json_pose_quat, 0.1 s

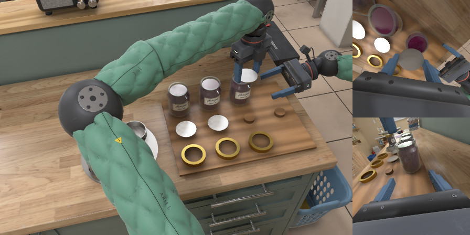R 818 -55 46, -3 97 -25, 100 3 0, 90. L 784 47 148, -1 0 -100, 39 -92 0, 63. Camera 81 366 811, 65 -9 -75, -18 -98 -5
{"right": {"position": [0.818, -0.055, 0.046], "rotation": [0.438, -0.552, -0.567, -0.426], "gripper": 0.090}, "left": {"position": [0.784, 0.047, 0.148], "rotation": [0.001, -0.980, -0.197, 0.006], "gripper": 0.063}}

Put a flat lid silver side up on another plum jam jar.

{"right": {"position": [0.819, -0.055, 0.046]}, "left": {"position": [0.813, 0.048, 0.137], "rotation": [0.002, -0.973, -0.229, 0.002], "gripper": 0.060}}
